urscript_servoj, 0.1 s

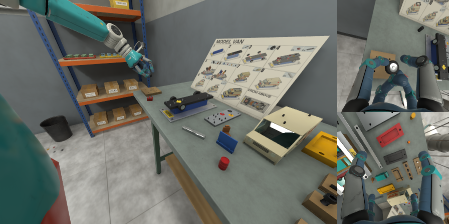R joints 77 76 -53 126 106 -99 -21, 353 -276 253, 0 0 -100, 0 100 0, 126, tips 0 -73 123, 72 0 123, 0 72 123, -72 0 123. L joints 53 88 -75 74 -38 42 -81, 524 539 107, 51 -39 -76, 43 -66 62, 0, tips 0 30 123, 20 0 123, 0 17 79, -18 0 122. Torso joints 484. Base. Head 42 32. Camera 143 60 250, 64 56 -53, 66 -75 0
servoj([1.3429, 1.3313, -0.9261, 2.1967, 1.8480, -1.7197, -0.3738]) # right
rq_move(0) # right
set_thumb([0.000, -0.073, 0.123]) # right
set_index([0.072, 0.000, 0.123]) # right
set_middle([0.000, 0.072, 0.123]) # right
set_ring([-0.072, 0.000, 0.123]) # right
servoj([0.9331, 1.5334, -1.3044, 1.2881, -0.6639, 0.7401, -1.4057]) # left
rq_move(255) # left
set_thumb([0.000, 0.030, 0.123]) # left
set_index([0.020, 0.000, 0.123]) # left
set_middle([0.000, 0.017, 0.079]) # left
set_ring([-0.018, 0.000, 0.122]) # left
set_torso([0.484])
set_base([0.000, 0.000, 0.0000])
set_head([0.7248, 0.5572])

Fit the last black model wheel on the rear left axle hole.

servoj([1.3376, 1.3304, -0.9290, 2.1993, 1.8416, -1.7149, -0.3733]) # right
servoj([1.1225, 1.5890, -1.4825, 1.5528, -0.9936, 0.5523, -1.1113]) # left
set_index([0.002, 0.000, 0.114]) # left
set_middle([0.000, 0.018, 0.079]) # left
set_ring([-0.001, 0.000, 0.113]) # left
set_torso([0.487])
set_base([0.000, 0.000, 0.0001])
